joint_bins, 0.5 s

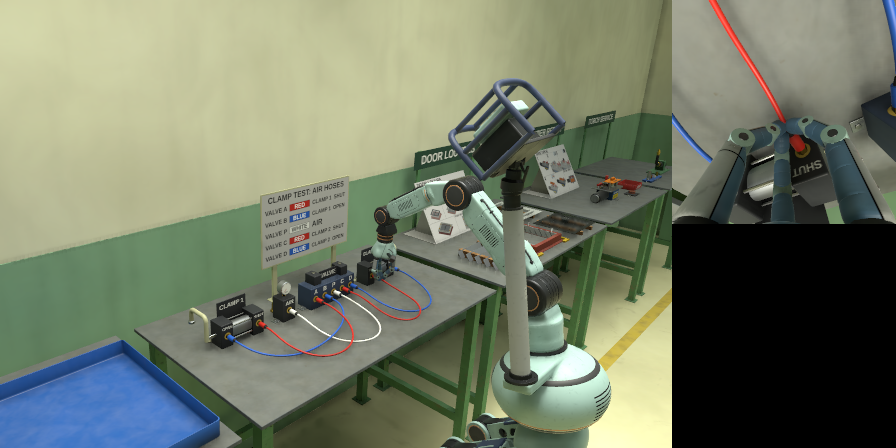R joints 2 32 79 1 55 -33, 570 -18 48, 4 0 -100, 86 51 4, 0, tips 0 -5 147, 10 5 145, -7 1 143. Torso joints 162. Base. Camera -667 1525 932, 66 -68 -32, -71 -70 3

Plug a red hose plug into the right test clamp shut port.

128 124 135 128 124 128 0 128 112 138 144 138 141 112 137 139 128 128 128 128
